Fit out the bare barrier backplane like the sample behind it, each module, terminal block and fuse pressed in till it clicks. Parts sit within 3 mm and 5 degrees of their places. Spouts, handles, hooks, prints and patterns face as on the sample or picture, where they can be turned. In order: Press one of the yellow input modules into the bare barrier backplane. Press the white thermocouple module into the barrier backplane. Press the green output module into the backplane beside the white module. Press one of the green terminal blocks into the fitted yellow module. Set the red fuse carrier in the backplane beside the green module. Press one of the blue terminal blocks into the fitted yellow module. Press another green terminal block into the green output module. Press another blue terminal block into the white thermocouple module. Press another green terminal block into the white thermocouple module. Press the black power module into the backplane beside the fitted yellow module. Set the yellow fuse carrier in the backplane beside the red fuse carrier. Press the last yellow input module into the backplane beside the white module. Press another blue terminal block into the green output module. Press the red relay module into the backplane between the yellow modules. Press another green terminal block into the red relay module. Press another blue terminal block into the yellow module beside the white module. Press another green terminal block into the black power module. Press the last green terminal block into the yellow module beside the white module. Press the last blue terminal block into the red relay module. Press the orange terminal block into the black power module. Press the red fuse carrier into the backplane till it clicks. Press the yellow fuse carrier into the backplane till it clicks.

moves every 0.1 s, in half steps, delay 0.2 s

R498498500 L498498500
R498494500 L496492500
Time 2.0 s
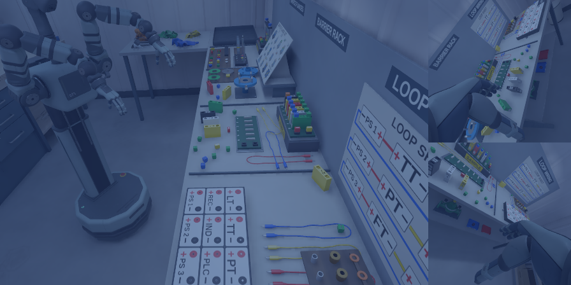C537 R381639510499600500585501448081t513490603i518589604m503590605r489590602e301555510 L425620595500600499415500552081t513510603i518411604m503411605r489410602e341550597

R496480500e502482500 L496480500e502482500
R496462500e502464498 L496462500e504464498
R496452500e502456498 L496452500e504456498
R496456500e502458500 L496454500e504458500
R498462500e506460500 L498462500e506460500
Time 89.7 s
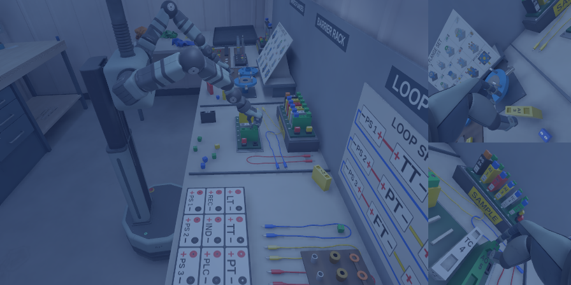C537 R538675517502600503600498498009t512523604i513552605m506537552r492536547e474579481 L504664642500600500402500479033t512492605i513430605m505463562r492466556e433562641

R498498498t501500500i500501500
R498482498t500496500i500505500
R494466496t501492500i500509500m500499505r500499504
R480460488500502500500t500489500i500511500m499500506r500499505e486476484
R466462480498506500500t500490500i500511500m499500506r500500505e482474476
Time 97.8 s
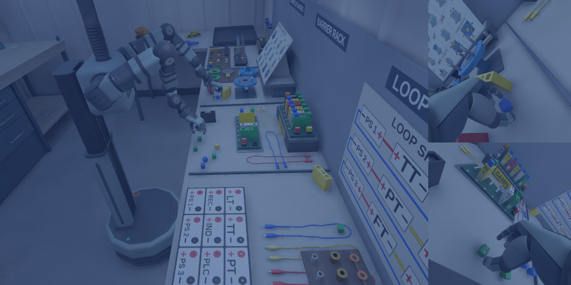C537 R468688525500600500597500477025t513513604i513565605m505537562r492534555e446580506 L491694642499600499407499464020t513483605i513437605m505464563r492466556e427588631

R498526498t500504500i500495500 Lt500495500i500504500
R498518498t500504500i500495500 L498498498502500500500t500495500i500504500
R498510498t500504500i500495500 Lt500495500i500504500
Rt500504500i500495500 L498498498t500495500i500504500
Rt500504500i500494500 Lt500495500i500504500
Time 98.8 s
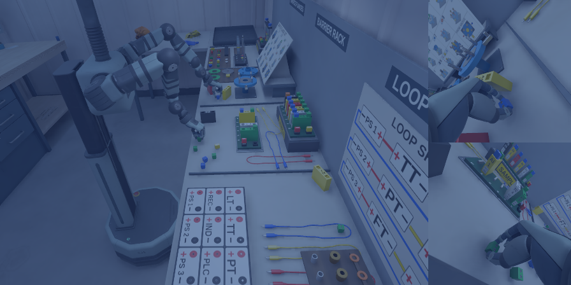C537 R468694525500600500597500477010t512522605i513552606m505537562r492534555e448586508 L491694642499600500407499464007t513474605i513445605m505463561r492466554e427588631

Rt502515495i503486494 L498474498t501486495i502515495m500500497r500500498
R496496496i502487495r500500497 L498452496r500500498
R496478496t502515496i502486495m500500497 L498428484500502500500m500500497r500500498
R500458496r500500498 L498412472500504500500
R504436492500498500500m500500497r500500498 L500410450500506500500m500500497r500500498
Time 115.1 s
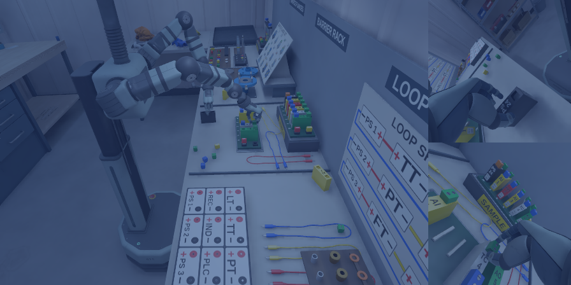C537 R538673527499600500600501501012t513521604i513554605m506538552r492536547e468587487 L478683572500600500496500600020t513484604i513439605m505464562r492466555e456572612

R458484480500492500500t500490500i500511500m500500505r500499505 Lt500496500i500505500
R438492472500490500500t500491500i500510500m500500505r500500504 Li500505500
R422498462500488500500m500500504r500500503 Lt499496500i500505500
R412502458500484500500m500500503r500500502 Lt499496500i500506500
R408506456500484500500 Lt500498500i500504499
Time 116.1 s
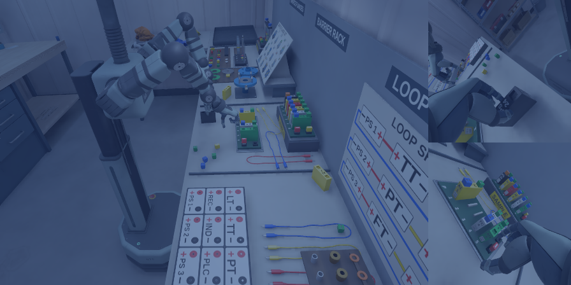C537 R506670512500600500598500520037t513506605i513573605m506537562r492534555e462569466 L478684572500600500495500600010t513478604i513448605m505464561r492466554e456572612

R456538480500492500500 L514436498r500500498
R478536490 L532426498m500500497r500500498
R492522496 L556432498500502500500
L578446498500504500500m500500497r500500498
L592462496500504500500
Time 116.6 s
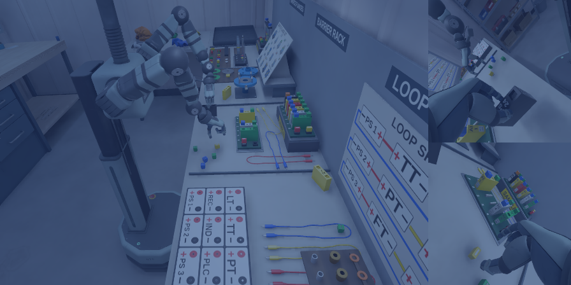C537 R491679506500600500596500529037t513506605i513573605m506537562r492534555e463572460 L482672571501600500495500600010t513478604i513448605m506463557r492466551e450564611

L596476494500504500500
L598488494500504500500t502485496m500499499r500499499
L598496494
L598506496500504500500
L596514496498504498500m500499499r500499499
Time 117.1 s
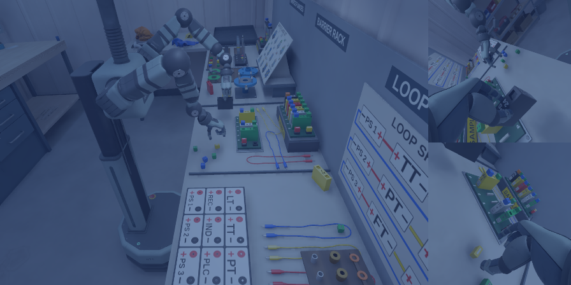C537 R491680506500600500596500529037t513506605i513573605m506537562r492534555e464573461 L509663571500600500499500600010t513478604i513448605m506463554r492466548e459572606

L584528496
L568540496500502498500
L538542498
L514536498
L502518498
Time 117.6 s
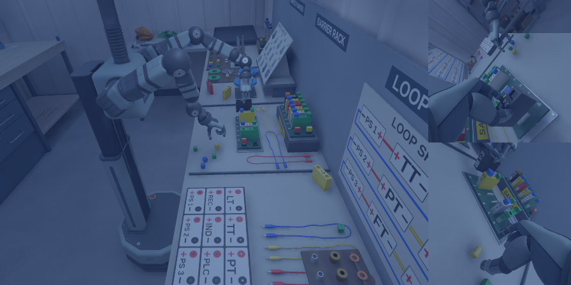C537 R491680506500600500596500529037t513506605i513573605m506537562r492534555e464573461 L531670570499600500502500600010t513478604i513448605m506462553r492464547e470594600

L498504498
hold
R498500498
hold
hold
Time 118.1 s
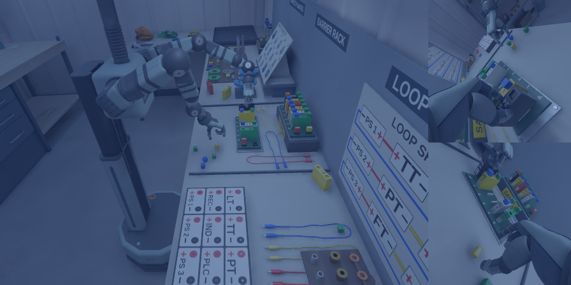C537 R491680506500600500596500529037t513506605i513573605m506537562r492534555e464573461 L532674571500600500502500600010t513478604i513448605m506462553r492464547e471596599

L494506498502500498500
L494512500
L496514498
L496512498
hold
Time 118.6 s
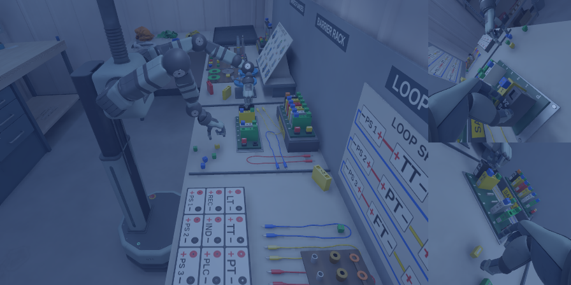C537 R491680506500600500596500529037t513506605i513573605m506537562r492534555e464573461 L532676571501600501502499600010t513478604i513448605m506462553r492464547e471597599

hold
L496500500502500500500
hold
L498500498
hold
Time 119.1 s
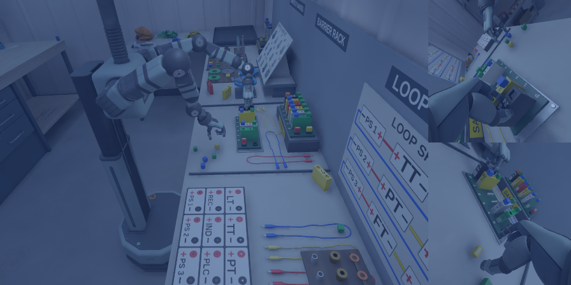C537 R491680506500600500596500529037t513506605i513573605m506537562r492534555e464573461 L532678571501600501502499600010t513478604i513448605m506462553r492464547e471597599

hold
L496506498t501481494i503517494
L496514500t503470488i506528487m500501501
L494520500t504464482i507534480
L492524500502500502500t505464482
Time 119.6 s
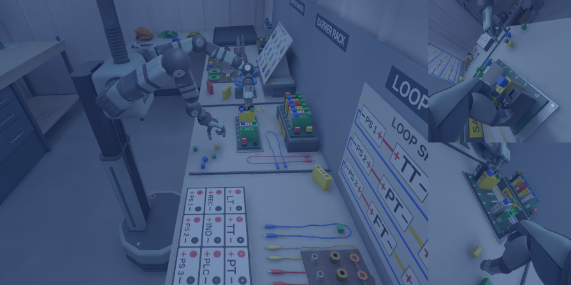C537 R491680506500600500596500529037t513506605i513573605m506537562r492534555e464573461 L532678571501600501502499600010t513478604i513448605m506462553r492464547e471598599

L492526500i508535479
L492528502502500502500m500500499
L494528504502500502500t504465482
L492520502
L492514502
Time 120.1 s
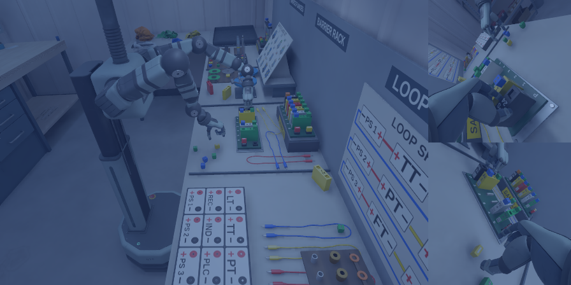C537 R491680506500600500596500529037t513506605i513573605m506537562r492534555e464573461 L532680570502600502502498600008t513476604i513448605m506463553r492464547e472599598

L496506502500500502500
L496502502498500502500
L498498502
hold
L498498500
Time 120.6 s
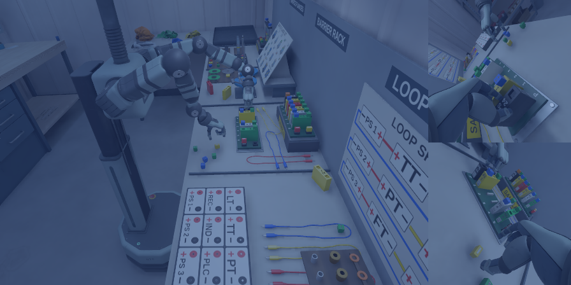C537 R491680506500600500596500529037t513506605i513573605m506537562r492534555e464573461 L532680571501600501503499600008t513476604i513448605m506463552r492464547e472599598

hold
hold
R496512502t500504500i500497500e508516500
R492526504498498500500t500505500i500495500e514528504
R492536504
R494540504t500504500i500495500
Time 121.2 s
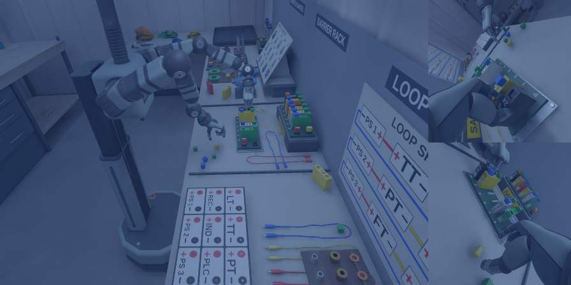C537 R491682506500600500596500529034t513507605i513571605m506537562r492534555e464574461 L532680571501600501502499600008t513476604i513448605m506463552r492464547e472599598

R496538502t500504500i500495500
R496532500i500495500
R498524498t500504500i500495500
R498518498t500504500i500495500
Rt500504500i500495500
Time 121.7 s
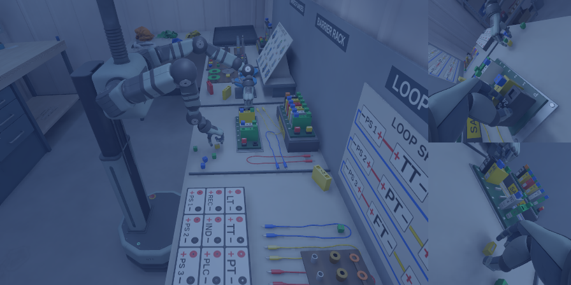C537 R490692507500600499595501530025t513513605i513563606m506537562r492534555e468582463 L532680571501600501502499600008t513476604i513448605m506463552r492464547e472599598

R498502500t499504500i499495500
Rt499505500i500494500
Rt499505500i500494500
Rt500505500i501494500
Rt500503500i500498500
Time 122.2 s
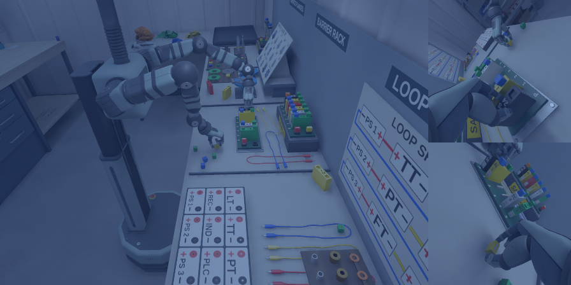C537 R490693507500600499595500530014t512520605i513555606m506537562r492534555e469585464 L532680571501600501502499600008t513476604i513448605m506463552r492464547e472599599

Rt501505499i501494498
Rt501511497i502489496m500500498r500500498
Rt501515496i502485495m500500497
R498496500r500500497
R498476500t501515496m500500497
R502452500i502486495r500500498
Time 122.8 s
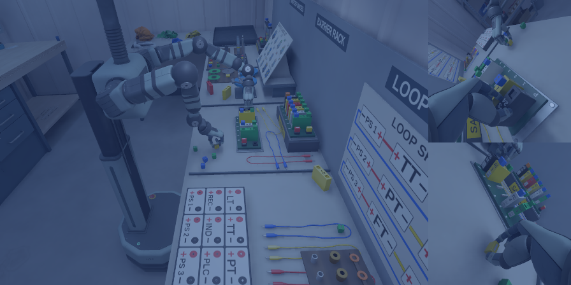C537 R490693507500600499595500530011t513521605i513553605m506537560r492534554e469585464 L532680571501600501502499600008t513476604i513448605m506463552r492464547e472599599

R516432500500504500500m500500497r500500498 L496498500
R536422498500508500500
R562430500500512500500m500500497r500500498
R584446498500516500500
R598466498500520500500m500500498r500501498
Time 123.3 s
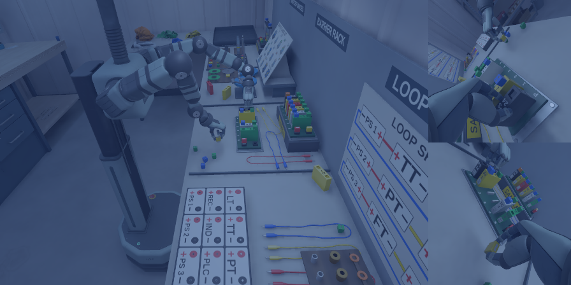C537 R496678506500600499597500526011t513521605i513552605m506537556r492534550e463572462 L532680571501600501502499600008t513476604i513448605m506463552r492464547e472599599

R606484498500522498500
R606500498500522498500m500501498e524542524
R602512498500520500500r500501499
R588530496500518500500
R570544496500514498500
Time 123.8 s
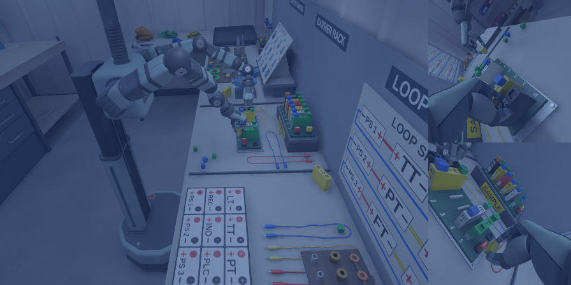C537 R523673506500600500600500508011t513521605i513552605m506538553r492535548e466578467 L532680571501600501502499600008t513476604i513448605m506463552r492464547e472599599

R542546498500508498500
R516542498
R502524498
hold
hold
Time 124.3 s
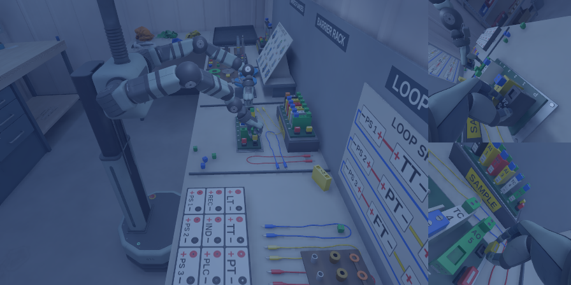C537 R537684506499600499600501499011t513521605i513552605m506538552r492535548e471590472 L532680571501600501502499600008t513476604i513448605m506463552r492464547e472599599

hold
R498502500500504500500
R500506500500506500500
R500510500
R498512500 Lt503465483i508536478
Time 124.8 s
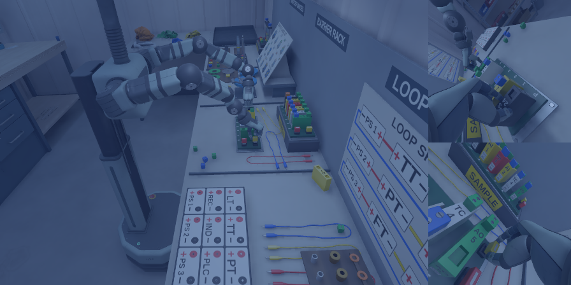C537 R537685506500600499600500497011t513521605i513552605m506538552r492535548e471591473 L532680571501600501502499600008t513476604i513448605m506463552r492464547e472599599

hold
R496502498
hold
hold
R498508498502500500500t502519494i503482493m500500501
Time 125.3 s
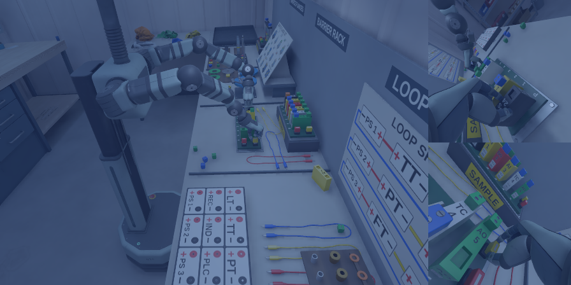C537 R537687506500600499600500496011t512521604i513553605m506538552r492535548e471592474 L532680571501600501502499600008t513476604i513448605m506463552r492464547e472599599

R498512498504500500500t504530488i506472486m500499501
R496516498504500502500t505537482i507466480
R494520498
R494522496t505537482r500501499
R494522496i507465480m500501499
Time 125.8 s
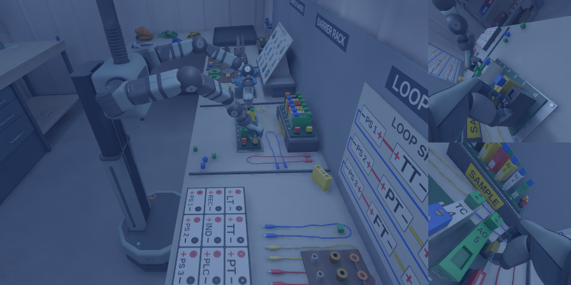C537 R537688506500600502600500496010t512522604i513552605m506537553r492535548e471593473 L532680571501600501502499600008t512476604i513448605m506463552r492464547e472599599

Ri507465479
R494520496498500504500
R494516496
R496510496500500502500
R496506498500500500500
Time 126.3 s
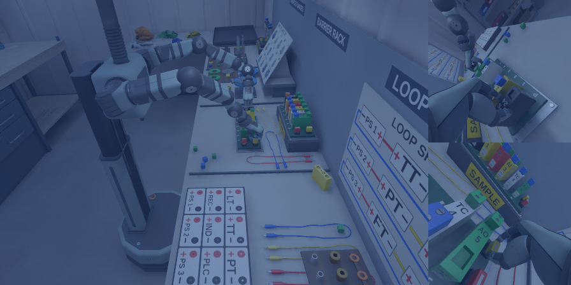C537 R537688506499600501600501496010t512523604i513552605m506538552r492536547e471593473 L532680571501600501502499600008t512476604i513448605m506463552r492464547e472600598

R496502498
R498502498
hold
hold
R498500498t503529488i505472486
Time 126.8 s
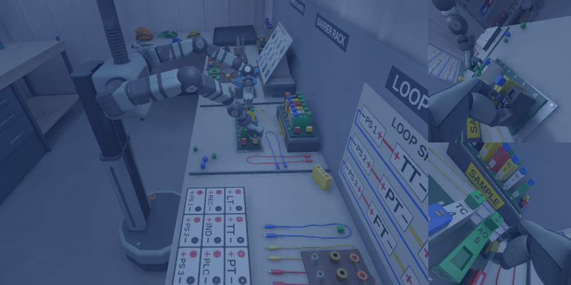C537 R537687506499600501600501496010t512522604i513552605m506538552r492536547e471593473 L532680571501600501502499600008t512476604i513448605m506463552r492464547e472599599

Rt501510498i502490497
R498500500t500499500i500501500
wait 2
Rt500500499i500500499
Rt500498500i500502500
Rt500495500i500507500m500499503r500499502
Rt501495500i500509500m500499505r500498505
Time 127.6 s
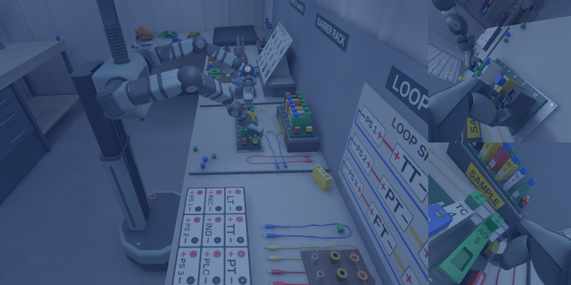C537 R537688506499600501600501496014t512520604i513555605m506538552r492536547e471593473 L532680571501600501502499600008t513476604i513448605m506463552r492464547e472599599

Rt501497500i500506500r500498506
R496494498t501500500i499502500m499500505r500498505 Lt503472488i506529485
R496476498t500498500i500503500m499500505r500499504 L498500500t501490498i502511497
R496454494t500494500i500506500 Lt500501500i500499500
R490438482500494500500t500491500i500509500
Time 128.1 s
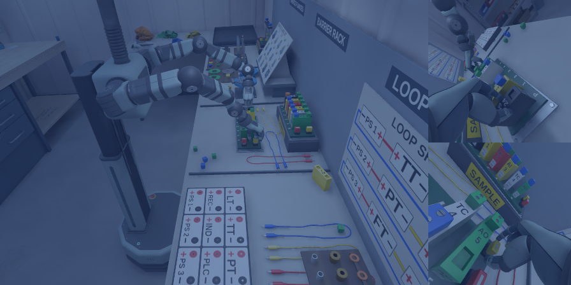C537 R537687506499600501600501496022t513516604i513563605m505537559r492534553e471591473 L532680571501600501502499600009t513476604i513448605m506463552r492464547e472599599

R482432464500488500500i500507500 L496502498
R470438440500480500500m500499501r500500501 Lt500501500i500500499
R460450420500474500500i500502500 L496496498t500503500i500498500
R452464406500470498500e460462390 L496476498t499506500i500494500m500501503r500501502
R450474404500466498500 L494456500t500508500i500489500m500501506r500501504
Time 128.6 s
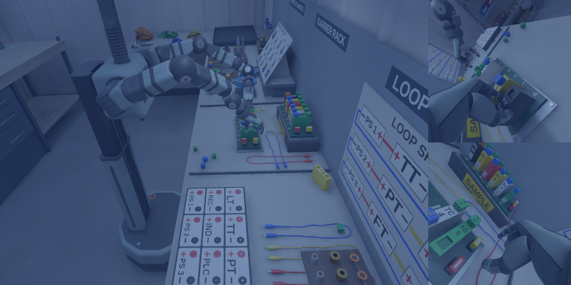C537 R534673499499600501600501505035t513507604i513572605m505537562r492533555e467579463 L532680571501600501502499600012t513478604i513445605m506463552r492464547e472599599

R450480404500466500500 L484446508500498500500t500509500i500489500m500501506r500502505
R450484408500468500500 L472448520500494500500t500510500i500489500m500500505r500501505
R456486420500472500500 L452460540500490500500m500500504r500500504
R462488432498476500500 L436472558500486500500r500500503e456438550
R472490450498482500500 L426482568500484500500m499500502
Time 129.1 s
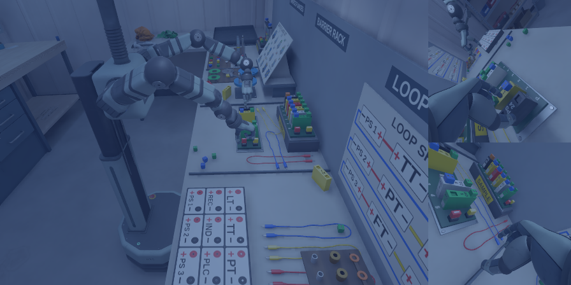C537 R520665472500600501593499536035t513506604i513573605m505536562r492533556e450571431 L528669574501600501499499600030t513490604i513431605m506464559r492466553e467585604

R482494466500488500500 L422490572500484500500
R490496484500494500500 L420492572500484500500
L420492570500484502500
L422492570500484502500
L422492568500484500500
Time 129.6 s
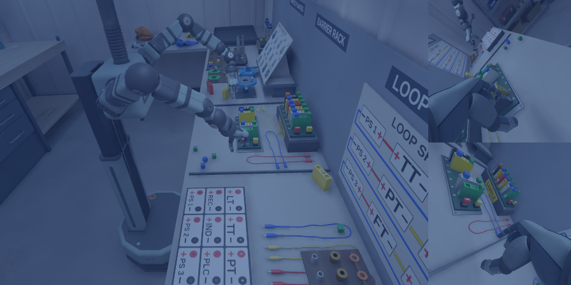C537 R515664462501600501588499547035t513506604i513573605m505536562r492533556e444571424 L510666590501600501486499599034t512493604i513429605m505464562r492466555e454573615

L426490562500484500500
L434492554500486500500
R498500498 L450494542500490502500
L466496530500494502500
L482498514
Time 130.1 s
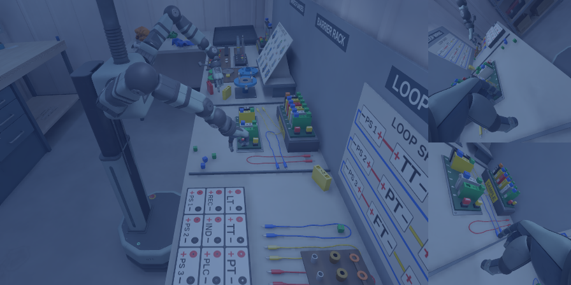C537 R515664462501600501588499547035t513506604i513573605m505536562r492533556e444570424 L490664608501600500471500596034t513493604i513429605m505464562r492466555e436565625

L494498504500498500500
hold
hold
L498498498
hold
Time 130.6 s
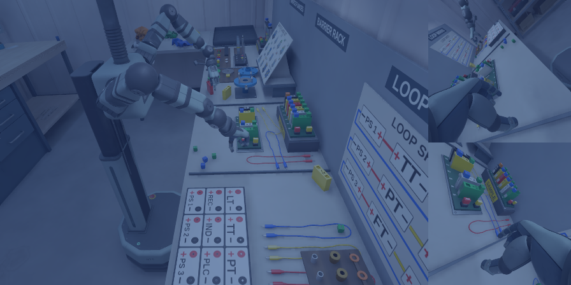C537 R515664462500600500588499547035t513506604i513573605m505536562r492533556e444571424 L486664610500600500469500595034t513493604i513429605m505464562r492466555e434564626

B499503497
B497510486
B495522472
B493534457
B491543446
B489551436
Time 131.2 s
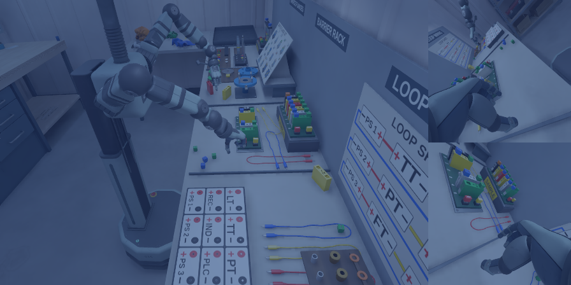C537 R508664459500600501592499540035t513506604i513573605m505536562r492533556e435570428 L491663609500600500476500597034t513493604i513429605m505464562r492466555e440564630

B489556430
B489558426
B489557427
B490554431
B491549437
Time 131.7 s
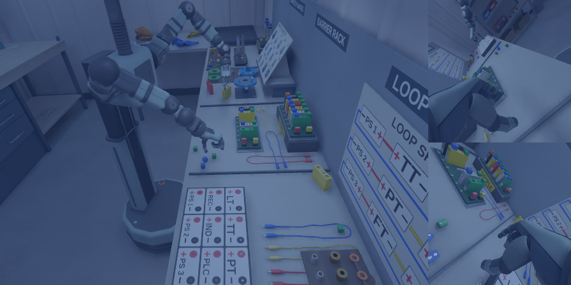C537 R485664461501600500599499515035t513506604i513573605m505536562r492533556e406571448 L507664610500600500502500600034t512493604i513429605m505464562r492466555e463564642

B492542447
B493532459
B495522472
B497510486
hold
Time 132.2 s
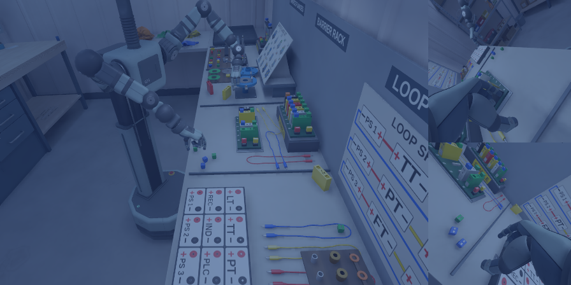C537 R469664464501600500600499497035t513506604i513573605m505536562r492533556e389571466 L518664607500600500520500598034t512493604i513429605m505464562r492466555e480564646

hold
hold
hold
hold
R504508514t500502500i500498500
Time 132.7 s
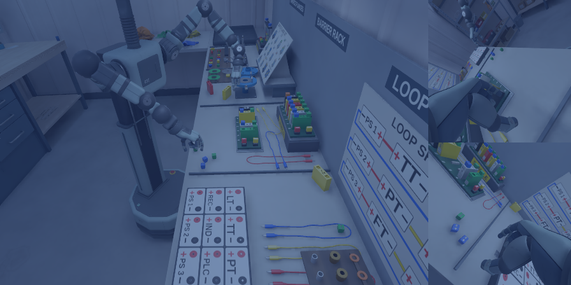C537 R468664463501600500600499496035t513506604i513573605m505536562r492533556e388571466 L518664606500600500521500598034t513493604i513429605m505464562r492466555e481564646

R510520522500498500500
R518534532500496500500
R524542536500496500500
R520548534
R516550528500498500500
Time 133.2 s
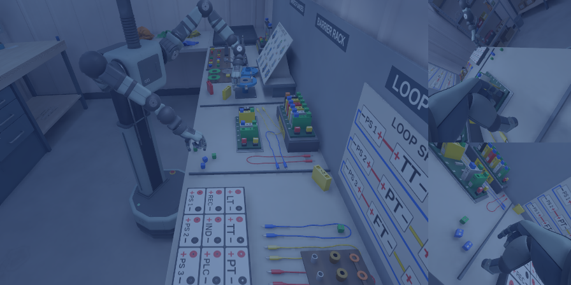C537 R472671470500600500600500499033t513508604i513571605m505536562r492533556e396574467 L518664606500600500521500598034t513493604i513429605m505464562r492466555e481564646

R506542516
R500532506
R498516500
hold
hold
